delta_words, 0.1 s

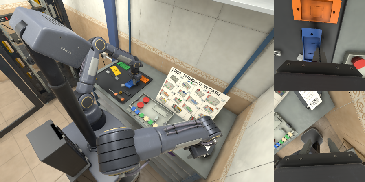R 245 649 203, 0 100 1, 28 1 -96, 56. L 0 851 828, -1 100 0, 73 0 -68, 2. Base. Camera 902, 2 76 65, 100 -2 0

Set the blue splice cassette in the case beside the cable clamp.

R right 0 L right 7 up 39 near 10 cw 3 close 2 B500500500
